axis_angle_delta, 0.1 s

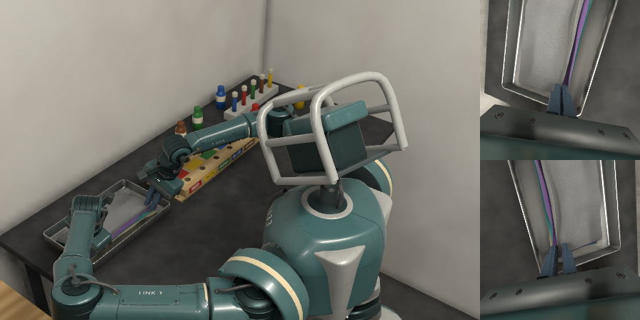R 563 -50 39, 33 20 -92, 94 0 33, 10. L 571 171 41, 33 -20 -92, -94 1 -34, 2. Base. Camera -263 787 1031, 44 -68 -58, -83 -56 4

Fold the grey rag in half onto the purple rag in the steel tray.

right position: 0.0 0.0 -0.1; rotation: -0.84 0.50 0.19 0.2; gripper: 1.7
left position: 0.0 -0.1 0.0; rotation: 0.41 0.69 0.59 0.1; gripper: 1.7
base: 0.0 0.0 0.0
